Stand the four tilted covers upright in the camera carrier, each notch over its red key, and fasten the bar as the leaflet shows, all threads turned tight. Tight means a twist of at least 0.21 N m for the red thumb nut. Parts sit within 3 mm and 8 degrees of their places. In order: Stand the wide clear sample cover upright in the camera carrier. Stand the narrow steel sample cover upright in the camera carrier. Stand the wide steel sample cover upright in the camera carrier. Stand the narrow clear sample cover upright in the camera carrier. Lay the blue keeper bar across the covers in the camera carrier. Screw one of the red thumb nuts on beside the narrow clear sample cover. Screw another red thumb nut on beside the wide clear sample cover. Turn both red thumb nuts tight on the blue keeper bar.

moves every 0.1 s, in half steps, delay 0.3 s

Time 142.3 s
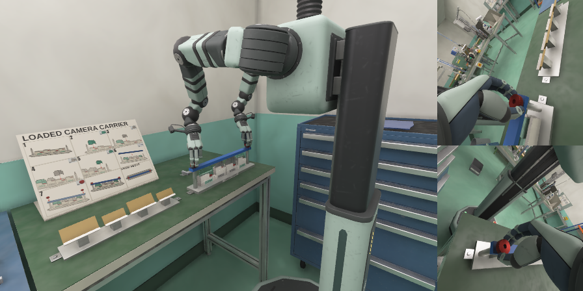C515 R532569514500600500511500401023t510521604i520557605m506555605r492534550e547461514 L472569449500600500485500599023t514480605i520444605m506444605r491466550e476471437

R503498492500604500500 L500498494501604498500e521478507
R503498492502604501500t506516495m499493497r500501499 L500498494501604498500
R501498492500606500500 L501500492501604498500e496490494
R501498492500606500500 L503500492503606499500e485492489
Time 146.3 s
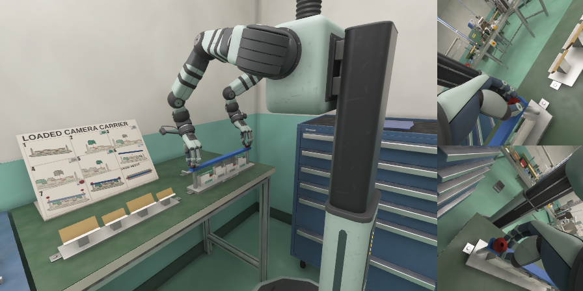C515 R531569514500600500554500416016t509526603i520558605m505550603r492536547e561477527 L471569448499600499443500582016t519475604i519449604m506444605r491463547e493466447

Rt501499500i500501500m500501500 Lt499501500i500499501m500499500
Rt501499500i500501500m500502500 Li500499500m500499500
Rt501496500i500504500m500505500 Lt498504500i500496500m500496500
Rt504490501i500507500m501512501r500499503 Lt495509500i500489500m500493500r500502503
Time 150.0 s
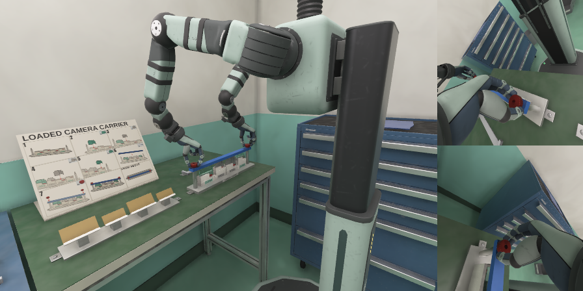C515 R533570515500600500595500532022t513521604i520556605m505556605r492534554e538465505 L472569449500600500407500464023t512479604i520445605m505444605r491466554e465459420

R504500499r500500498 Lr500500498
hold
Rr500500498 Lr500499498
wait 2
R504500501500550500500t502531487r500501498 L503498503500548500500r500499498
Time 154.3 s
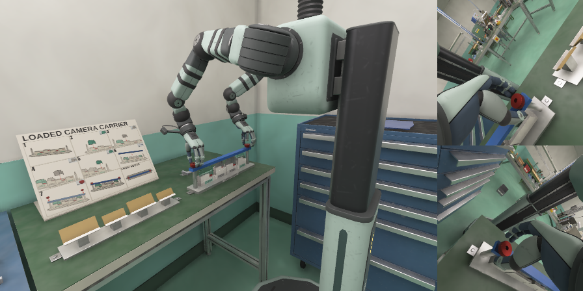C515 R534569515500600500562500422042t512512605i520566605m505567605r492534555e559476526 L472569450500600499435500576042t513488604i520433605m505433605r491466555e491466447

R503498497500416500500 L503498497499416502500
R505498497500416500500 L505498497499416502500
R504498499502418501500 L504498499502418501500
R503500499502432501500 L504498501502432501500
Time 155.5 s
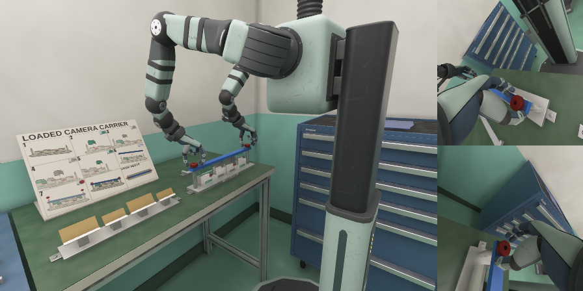C515 R533569515500600500595500532042t512512605i520566605m505567605r492534555e538465505 L472569450500600500407500464042t513488604i520433605m505433605r491466555e465459420

R501502498t500505500i500495500m500495500 L499502497t500495500i500505500m500505500
R501502498t500508500i500492500m500492500 Lt500492500i500508500m500508500
Rt500510500i500489500m500490500 Lt500489500i500510500m500510500
Rt500511500i500489500m500489500 L503498499t500489500i500510500m500511500
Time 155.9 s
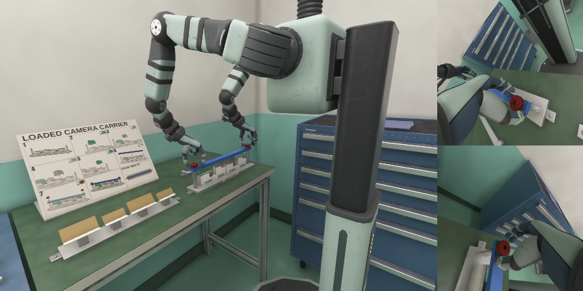C515 R533569515500600500595500531041t512512605i520566605m505566605r492534555e538465505 L472569449500600500406500465041t513487604i520434605m505434605r491466555e465459420

Rt501507499i499498500m500497499 Lt500498500i500501500m500501500
Rt502518494i498494498m500494497r500500498 Lt501487496i499505498m500504497r500500499
Rt503529488i498489496m499489494 Lt503475490i498510496m499509495r500500498
R504500501t503530487i498487495m499488494r500500497 Lt503470487i498513495m499512494
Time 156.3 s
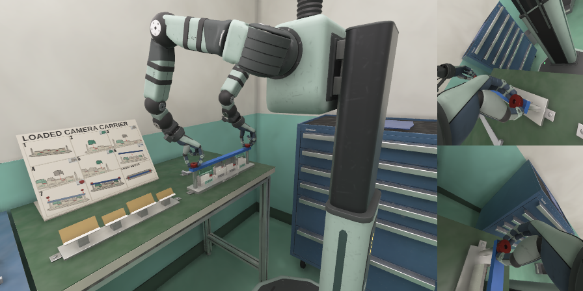C515 R533569515500600500595500531024t512520605i521556606m505556606r492534555e538465505 L472569449500600500406500465024t513480605i520443606m505443606r491466555e465459420

Rt503531487i498483495m499485494 Lt504470487i498515495m499515494r500500498
Rm500485494r500500498 Lt504471488i498516495r500500498
Ri498484495r500500498 Lr500500498
Rr500500498 Lr500500498
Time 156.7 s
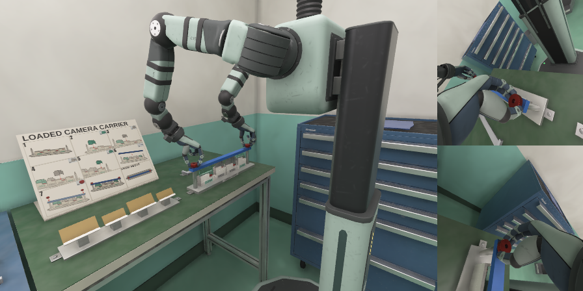C515 R533570515500600500595500532022t512522604i520557605m504556605r492534553e538465505 L471569449500600500406500465022t512477604i520443605m504443604r491466553e465459420

R504500501
Rr500500498 Lr500499498
hold
hold
Rr500501499 Lr500499498
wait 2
R503500503500548500500 L504498501500548500500
R503500503500598500500r500501499 L504498501500598500500
R505500504499614502500 L505498504498616499500
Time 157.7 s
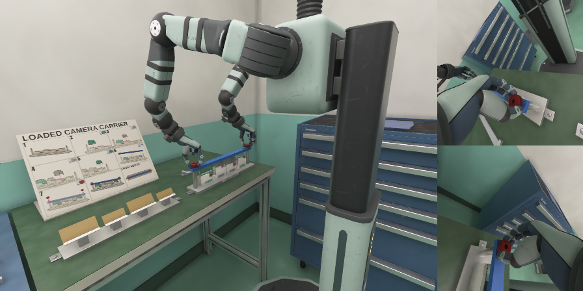C515 R533570515500600500595500531021t512522604i521556605m504555605r492535548e538465505 L471569449500600500406500465021t512478604i521444605m504444604r491464548e465459420

R508498503499616502500t512531487m499484493 L504498499498618499500t497471488i497517495m502512495r500500499
R507498498499618502500t518530488m499482493 L506496496500616500500t490472488i498518494
R506496500500610500500t522529488m499483492 L504496493500608500500t484474489i498520493m502507497
R506494502500570500500t526528489 L501494490499568502500t478475489i499521493
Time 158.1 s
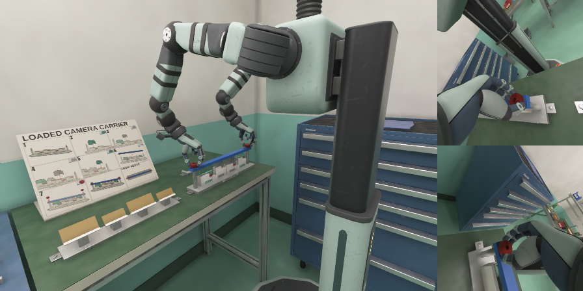C515 R533570516500600500597500475019t501524603i521553605m505557605r492536547e544470513 L472569450500600500402500522019t523476604i520442605m503447604r491464547e473463432

Rt518523492i497490496m500487494 L497494491499526502500t474476489i498521492m502502498
Rt518521493i497491497m501488495 Lm501500498
Rt518520494i497491497
Rt514514497i498494498m499490496 L494494487t486479492i499516495m501499499
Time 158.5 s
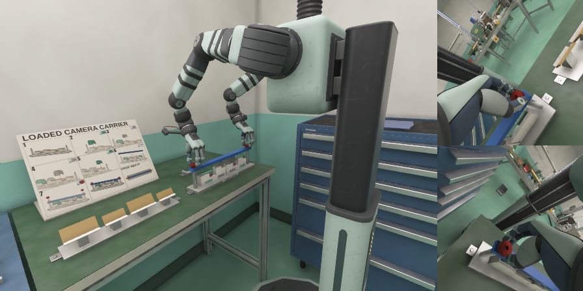C515 R533570515500600499556499417012t496529600i521552604m504555605r492536547e560477527 L473570451500600501441500581013t531473602i519441605m504454603r491464547e492466447

R502494501t505505500i499498499m499496499 L492492487t496494499i500506499m501500500
R500494500t500499500i501500500m499500500 L491492484t500501500i501500500m501500500
R499494497i500501500 L491492484i501500500m500499500
Rm500500499 Lt499501500i500499500
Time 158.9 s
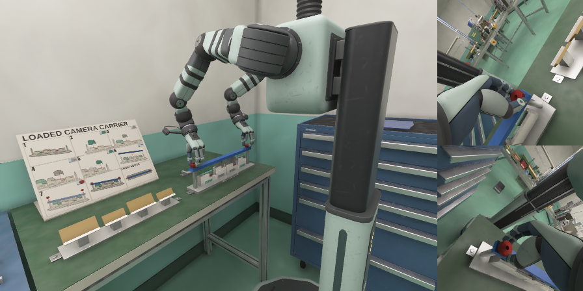C515 R534570515500600499554499416014t495528601i521553605m506557605r492536547e561477527 L473570451501600501443500582014t530474603i518441605m504454603r491464547e493466448

R499496497502500501500t502499500i500501500 Lt499500500m500499500
Rt502497500i500503500m500502499 Lt499502500i500497500m500497500
Rt507491502i500508500m501505499r500499502 Lt496507501i500494500m500489500r500501503
Rt512486503i499512500m501510499r500499504 Lt487512502i501491500m502481501r500502505
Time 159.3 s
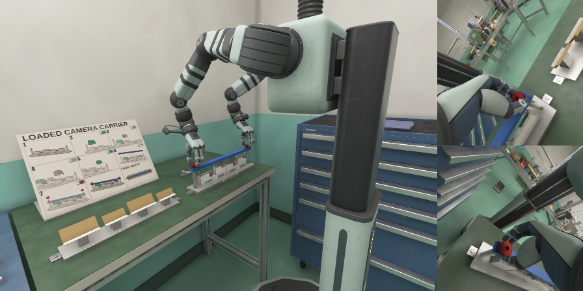C515 R534570515500600499554499416018t494526601i522555605m504559606r492536547e561477527 L473569451501600500444500583018t531477603i519440606m503453604r491464547e493466448

Rt513488503m501510500r500498505 L492498491499498502500m502479500r500502505
Rt510493502i499505500m500505500r500499505 Lt488505501i501497500m503488501r500501505
Rt506498501i499500500m500500501r500499504 Lt493501500i501500500m501498501r500500504
Rm500497500r500500503 Li501502500
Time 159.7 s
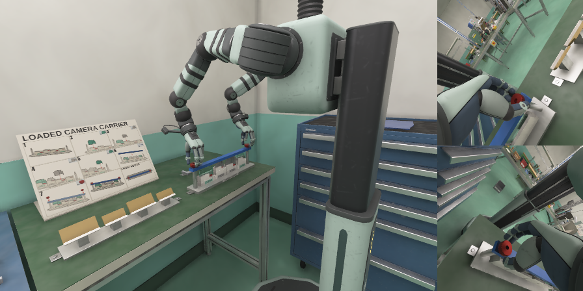C515 R533569515500600500553500415032t501518602i521562605m505564605r492535549e561477527 L472569450500600500443500582032t526483604i519434606m503442604r491465549e493466448

Rt502500500 Lt498500500i500503500r500500502
Rm500498500
R499498496t501500500 Lt499500500m500501500
R500496494
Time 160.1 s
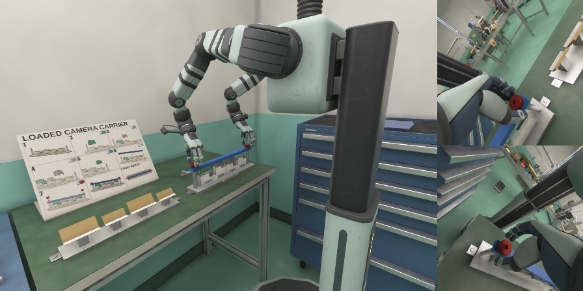C515 R533569515500600500554500416043t511512604i520567605m505569605r492534554e561477527 L472569449500600500443500582044t514488605i520431606m505432605r491466554e493466448

hold
hold
hold
hold
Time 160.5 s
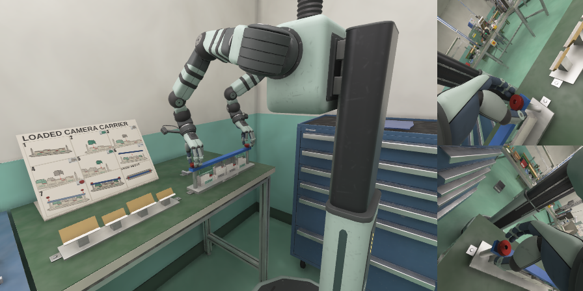C515 R533569515500600500554500416042t512512604i520566605m505567605r492534555e561477527 L472569449500600500443500582042t513488605i520434606m505433605r491466555e493466448

R501500498500496500500 L501498498500496500500
R501500498500480500500 L501498498500480500500
R499498496500460500500 L501500498500460500500
R498498493502440501500 L499500496502440501500
R499498496502424501500 L500500494502424501500
R501498496500416500500 L501500496500416500500
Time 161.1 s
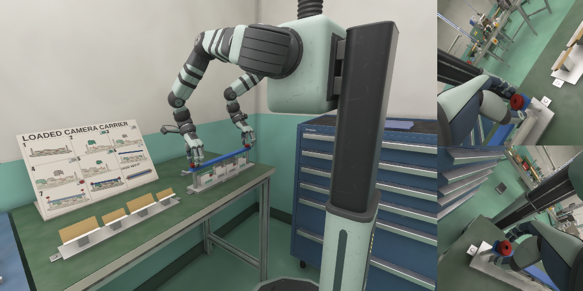C515 R533569515500600500559500419042t512512604i520566605m505567605r492534555e559476526 L472569450500600500438500578042t513488605i520434606m505433605r491466555e490466446

R503498497500414500500 L503498499500416500500e433488431
R503498497502414501500 L503498499499416502500
R504498499502418501500 L504498499499418502500
R504498499500432500500 L504498499502430501500
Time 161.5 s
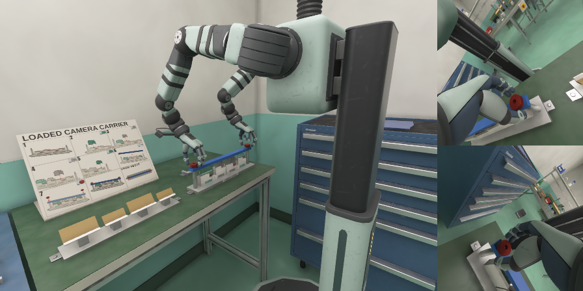C515 R533569515500600500592500461042t512512604i520566605m505567605r492534555e547471516 L472569449500600500406500535042t513488605i520434606m505433605r491466555e476463435

R503500499500450500500 L504498499502448501500
R502500501500472500500 L503498499500474500500
L502498501500492500500
hold
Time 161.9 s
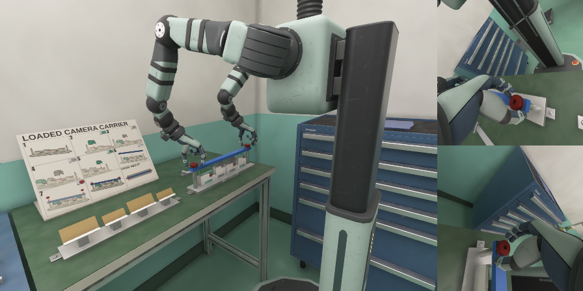C515 R533569515500600500598500520042t512512604i520566605m505567605r492534555e539466507 L472569449500600500403500476042t513488605i520434606m505433605r491466555e466460422

hold
hold
hold
R503502499t501503500i500497500m500496500 L503500499t500497500i500504500m500504500
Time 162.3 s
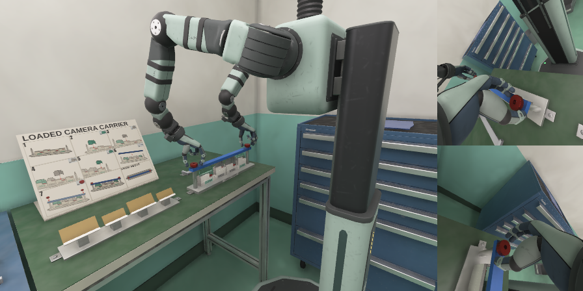C515 R533569515500600500595500532042t512512604i520566605m505567605r492534555e538465505 L472569449500600500407500464042t513488605i520434606m505433605r491466555e465459419

Rt501507500i500493500m500493500 Lt500493500i500507500m500507500
Rt500510500i500490500m500490500 Lt500490500i500510500m500510500
R503500499t500511500i500489500m500489500 Lt500489500i500511500m500511500
Rt500510500i500496500m500495500 L503500499t499496500i500506500m500505500
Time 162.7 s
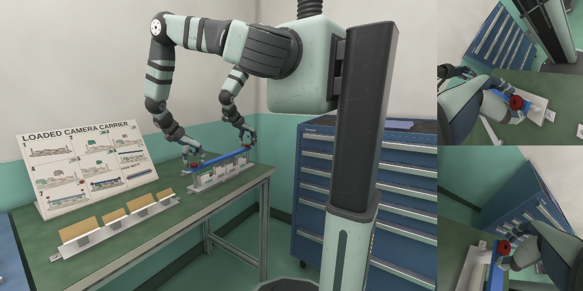C515 R533569515500600500595500532039t512513604i520565605m505565605r492534555e538465505 L472569449500600500407500464039t513487605i520435606m505435605r491466555e465459420

Rt500499500i500501500m500499500 Lt500498499i500502499m500501499
Rt501512496i499495498m499494497r500500499 Lt501485496i499508497m500506497r500500499
Rt502525490i498488496m499487494r500500497 Lt503472490i498514495m499512495r500500497
R504500501t504533485i498484494m499484492 Lt504464484i498518493m499516492
R506500502t503532487i498484495 L502498501m499516493
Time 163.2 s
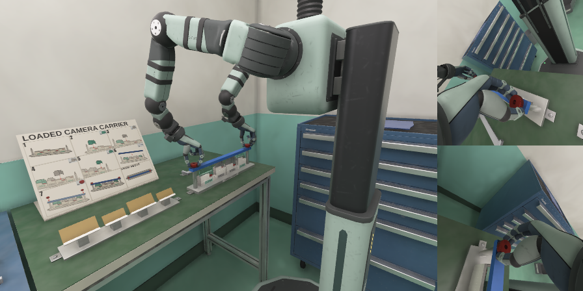C515 R533569515500600500595500532025t513520605i520557605m506557606r492534555e538465505 L472569449500600500407500464025t513481605i520444606m505444606r491466555e465459420

R506500502t503532487i498483495m500484493r500500498 L502498501i497518494r500500498
Rt503532486r500500498 Lt505467485r500500498
Rr500500498 Lr500500498
Rr500500498 Li497519493r500500498
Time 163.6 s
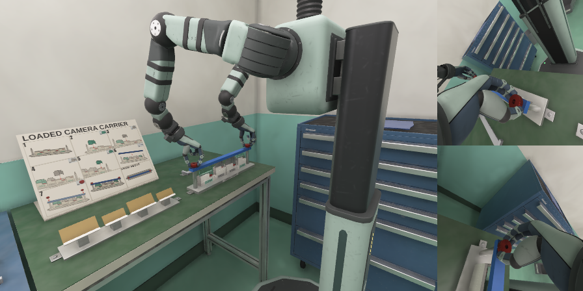C515 R533570515500600500595500532021t513522604i520556604m504556604r492534552e538465505 L471569449500600500407500464021t512478604i521445605m504444605r491466553e465459420

hold
Rr500501498 Lr500499498
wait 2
Lr500499498
Rt504533485r500501499
L503498503
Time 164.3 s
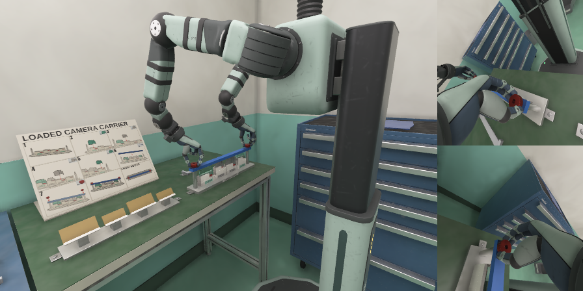C515 R533570515500600500595500531021t513521604i521555605m505555605r492535548e538465505 L471569449500600500407500464021t512478604i521445606m504444605r491465548e465459420

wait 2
R503500503502548501500 L505498504500550500500
R504500506502598501500 L504498506500598500500
R506500506498616499500 L504498506500616500500
R508500503497616501500t512532486m498482492 L506496502500616500500
R507498498500618500500t519531487i496488495m498481492 L505496497500616500500t490469486i497522491m501512494r500499500
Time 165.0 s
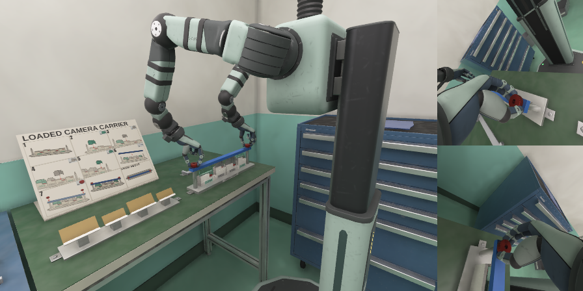C515 R533570515500600501598500518021t511522604i522555605m506556605r492536547e539467507 L471569449500600500402500478021t514478604i521445606m504445605r491465547e466460423

R506496500502612501500t524530488 L504496495500610500500t484472488m502509495
R506496502502570501500t527527489 L499494496499570502500t478476490i499520493m502505497
R503496499499526502500t528526490i497490496 L497492495t483481493i499518494
Rt529525490i497491496 L494492494499506502500t481485495i499516495m501500498
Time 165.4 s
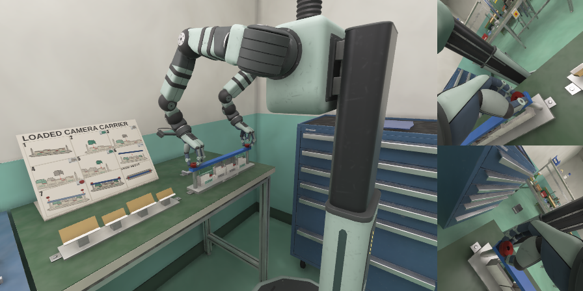C515 R534570515500600500577500436015t496526601i521551604m505556605r492536547e553474521 L473569451500600500421500561013t532473602i519442606m503453603r491464547e483465442

Rt528524491m498482492 Lt480488497i499514496m501498499
Rt525524491m498484493 Lt479491499i500513497m501497500
Rt515519495i498490497m499488495 Lt484493500i500513497m501497500
R503496503t507506500i499497499m500496499 L492490491t484497501i500508498m501493501r500501502
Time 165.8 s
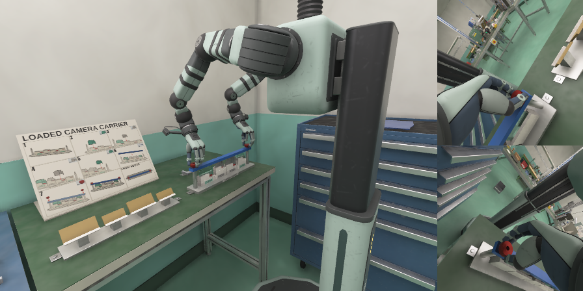C515 R534570515500600499554499416017t499525602i521553604m506556606r492536547e561477527 L474570451501600500443500582008t537469600i519442606m504456602r491464547e493467448

R500496500t501500500i501500500m501500500 L489492488t487505502i500500499m501486502r500502505
Rt502499500i500501500m501500500 Lt486514502i501494499m501482502r500501505
Rt502499500i500501500m501500499 Lt487515501i501493499m501482502r500502506
Rt502499500i499501500m500500499 Lt488511500i501494499m501487501r500501504
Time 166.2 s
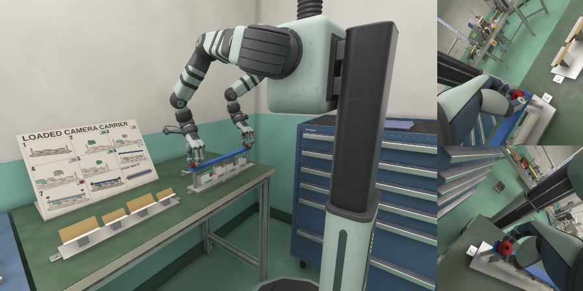C515 R534570515500600499554499416018t498525602i520554605m505557606r492536547e561477527 L474569451501600500443500582014t532473602i519441606m504454603r491464547e493467448

Rt502497500i500503500m500502499 Lt493505500i500497500m501495501r500501503
Rt506492501i499507500m500505499r500499502 Lt496501500m500499500
Rt510489502i499512500m500509499r500499504 Lt499499500m500502500
Rt510491502i499511500r500498505 Lt500499500i500501500
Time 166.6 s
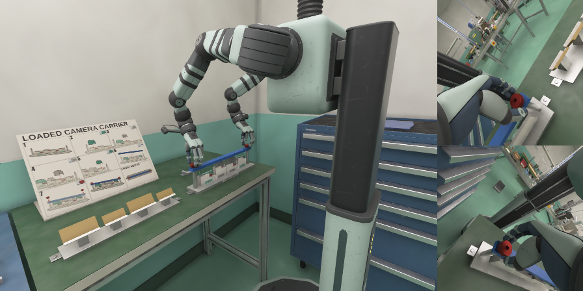C515 R533570515500600500553500415022t498523602i521556605m506559606r492536547e562477527 L472569450500600500443500582042t517488604i520434605m505433605r491466554e493466448

Rt507495501i500505500m499503500r500499505
Rt504499501i500500501r500499504
Rt503500501r500500503
Ri500499500m500499500
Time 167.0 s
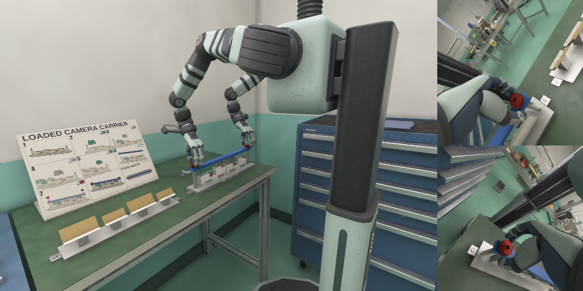C515 R533570515500600500554500416041t507513603i520567605m506567605r492534551e562477527 L472569450499600499443500582043t513488604i520433605m505433605r491467555e493466448

hold
L499498496
R499496496 L500498494
hold
hold
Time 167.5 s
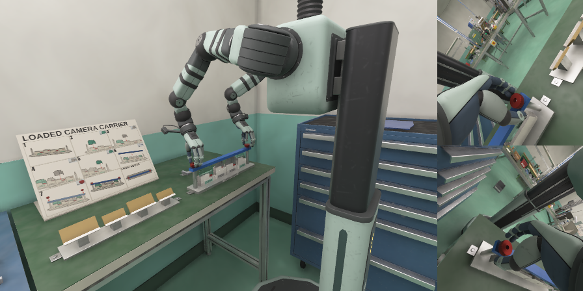C515 R533570515500600500554500416042t512512605i520567605m505567605r492534555e562477527 L472569450499600500443500582042t513488604i520433605m505433605r491467555e493466448

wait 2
L501500498500496500500
L501500498500480500500
L501500496500460500500
L499500496502438501500
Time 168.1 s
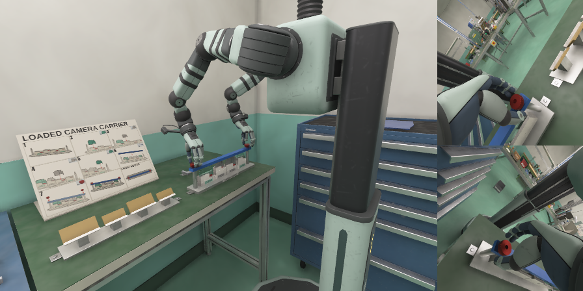C515 R533569515500600500554500416042t512512605i520567605m505567605r492534555e561477527 L472569450499600500443500582042t513488604i520433605m505433605r491467555e493466448

L499498496502422501500
L501498496500416500500e422488431
L503498499500416500500
L503498499501416503500
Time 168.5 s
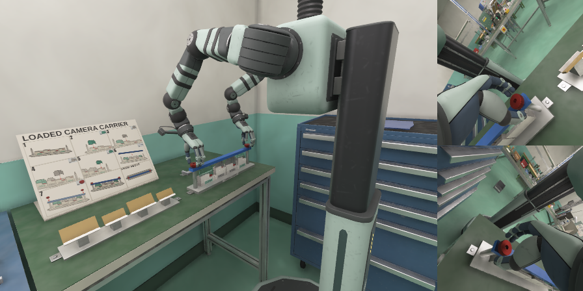C515 R533569515500600500554500416042t512512605i520567605m505567605r492534555e561477527 L472569450499600500422500563042t513488604i520433605m505433605r491467555e484465442

L503500497501418503500
L503498499500432500500
L503498499500450500500
L503498499500472500500
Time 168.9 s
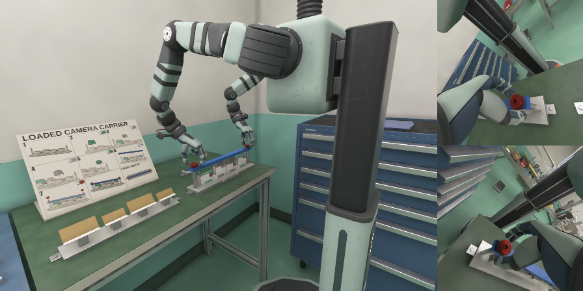C515 R533569515500600500554500416042t512512605i520567605m505567605r492534555e561477527 L472569450499600500400499503042t513488604i520433605m505433605r491467555e470461428

hold
hold
L501500498
L501500498
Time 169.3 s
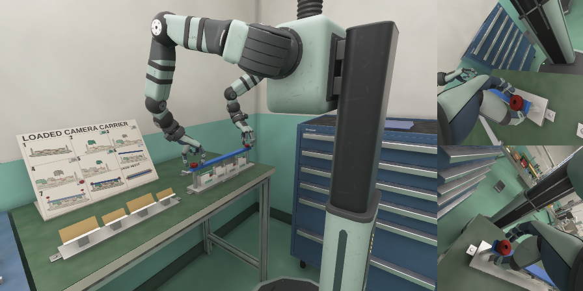C515 R533569515500600500554500416042t512512605i520567605m505567605r492534555e561477527 L472569449500600499406499465042t513488604i520433605m505433605r491467555e465459420

Lt500497500i500503500m500504500
L501500496t500493500i500507500m500507500
Lt500490500i500510500m500510500
L501500496t500489500i500511500m500511500
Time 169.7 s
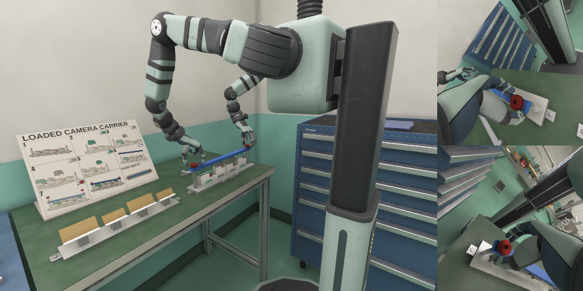C515 R533569515500600500554500416042t512512605i520567605m505567605r492534555e561477527 L472569449500600499407500464042t513488604i520433605m505433605r491467555e465459420

Lt500490500i500505500m500505500
Lt500501500i500501500m500501500
Lt501488496i499506498m500507497r500500499
Lt503475491i498513496m499513494r500500498
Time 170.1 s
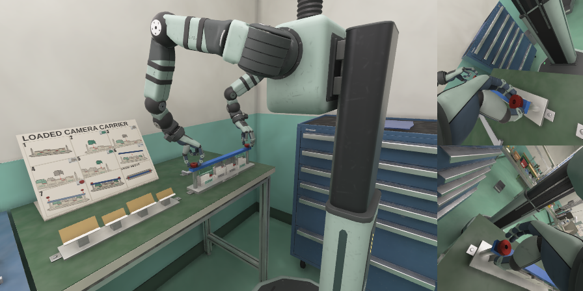C515 R533569515500600500554500416042t512512605i520567605m505567605r492534555e561477527 L472569449500600500407500465026t513480605i520443606m505442606r491467555e465459419

Lt504467486i497517494m499517492r500500497
hold
Lt505467486i498517494m500518492r500500498
Lr500500498
Lr500500498
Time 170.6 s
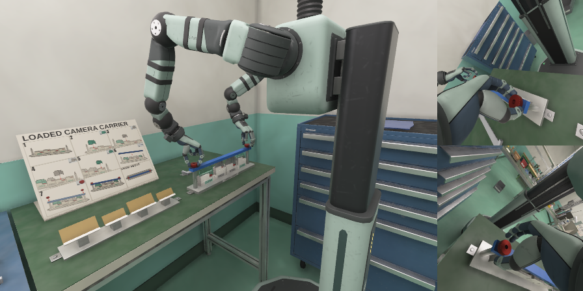C515 R533569515500600500554500416042t512512605i520567605m505567605r492534555e561477527 L471569449500600499406500465022t512479604i520444605m505444605r491466554e465459419

hold
L503498497500526500500r500499498
L503498499500574500500
L503498499500606500500
